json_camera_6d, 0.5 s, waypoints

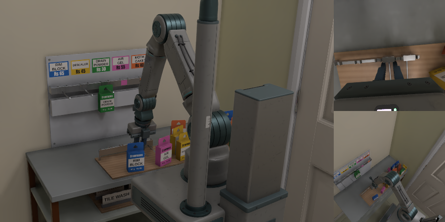R -115 154 1824, -13 85 50, 87 -14 47, 20. Base. Camera 818, 3 -94 -34
{"arm": {"position": [-0.115, 0.154, 1.824], "rotation": [-0.474, -0.501, 0.724, 0.870, -0.140, 0.472], "gripper": 0.020}, "base": [0.000, 0.000, 0.000]}

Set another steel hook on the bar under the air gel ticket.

{"arm": {"position": [-0.116, 0.153, 1.824], "rotation": [-0.474, -0.501, 0.724, 0.870, -0.140, 0.472], "gripper": 0.000}, "base": [0.000, 0.000, 0.000]}
